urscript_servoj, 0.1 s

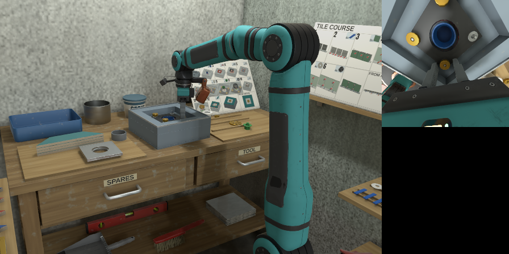R joints 1 3 103 0 73 120, 679 -14 92, 0 0 -100, 86 -51 0, 37. Camera -466 682 517, 79 -51 -34, -53 -85 3
servoj([0.0237, 0.0533, 1.8062, 0.0022, 1.2803, 2.0873])
rq_move(170)

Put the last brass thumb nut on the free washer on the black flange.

servoj([0.0444, 0.0538, 1.7637, -0.0001, 1.3193, 1.9047])
